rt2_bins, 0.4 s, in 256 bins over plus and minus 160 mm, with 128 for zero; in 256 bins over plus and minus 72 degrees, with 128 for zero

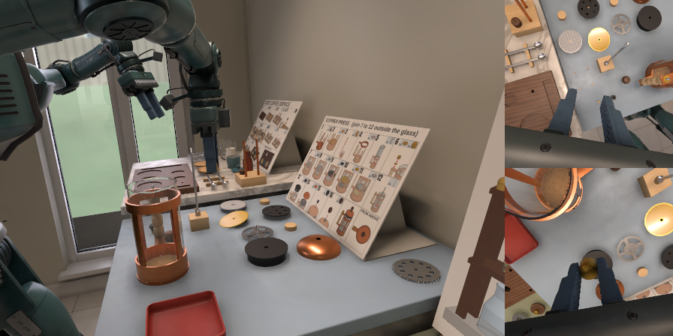R 466 -28 217, 1 1 -100, 32 95 1, 22. L 367 283 311, 37 -21 -91, -50 -86 -1, 32. Base. Camera 367 -678 367, 26 93 -24, 96 -29 -6

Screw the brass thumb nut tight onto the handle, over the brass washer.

0 77 174 133 128 127 183 228 128 128 128 128 128 128 181 128 128 128
